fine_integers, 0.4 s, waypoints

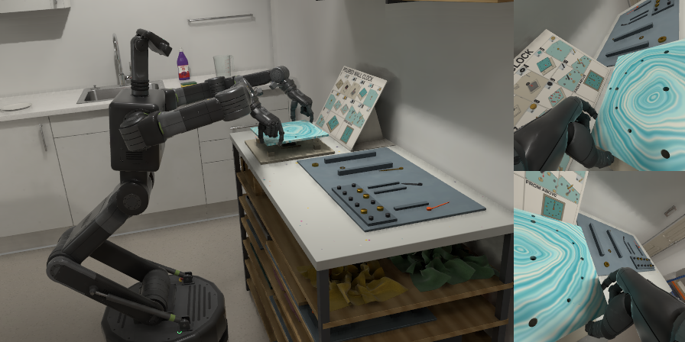R 507 -10 80, -1 0 -100, 82 -57 0, 41, tips 13 9 125, 13 84 124, 7 45 63, -10 43 56, -22 42 51. L 670 225 80, 0 0 -100, -83 56 0, 44, tips 13 -6 125, 13 -84 125, 6 -45 62, -10 -43 55, -22 -42 50. Base. Camera 324 -1793 645, 6 93 -36, 99 -9 -7
50653,-1013,7970,-27789,-14641,142,4095,1345,857,12462,1310,8434,12437,655,4470,6287,-981,4282,5592,-2166,4166,5076,67017,22508,8045,-14679,27763,44,4368,1301,-617,12490,1267,-8427,12472,630,-4542,6246,-1035,-4345,5541,-2208,-4193,5039,0,0,0

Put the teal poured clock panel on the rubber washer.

50262,1121,8050,-28028,-14114,26,2620,1982,2178,12431,1634,7042,12354,655,4472,6279,-993,4307,5582,-2113,4125,5105,67225,23315,8064,-14140,28046,42,2893,2019,-1922,12492,1519,-7114,12405,633,-4544,6238,-1058,-4374,5530,-2165,-4192,5030,0,-2,-4
